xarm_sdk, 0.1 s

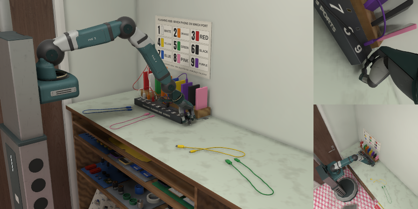R 681 -188 12, -1 -33 -94, 99 16 -7, 2, tips 18 34 106, 18 57 107, 7 44 67. Base. Camera -550 -1573 732, 56 76 -32, 80 -60 -1
arm.set_servo_cartesian([681.0, -188.3, 12.2, -175.8, 19.0, 100.4])
arm.set_gripper_position(16)
arm.move_thumb(18.0, 33.8, 106.2)
arm.move_index(18.4, 57.5, 107.5)
arm.move_middle(6.8, 43.7, 67.5)
base.move(0.0, 0.0, 0.0)

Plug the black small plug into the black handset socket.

arm.set_servo_cartesian([681.3, -189.7, 17.1, -175.7, 18.9, 100.4])
arm.set_gripper_position(5)
arm.move_thumb(18.3, 37.0, 105.1)
arm.move_index(18.8, 53.1, 105.3)
arm.move_middle(6.8, 43.7, 64.5)
